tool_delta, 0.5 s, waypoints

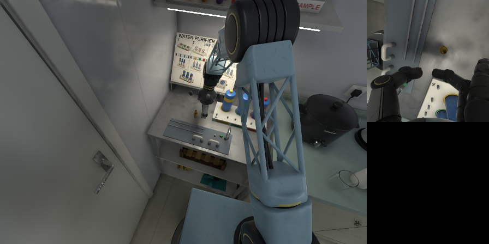R 120 780 639, -7 99 -13, 9 14 99, 20, tips 0 -24 157, 30 120 161, 0 19 159, -30 124 157. Base. Camera 1674, 0 81 59, 100 0 0

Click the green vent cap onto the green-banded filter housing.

R456463500514511427502t500501501i500505496m500503501r500499500 B500500500
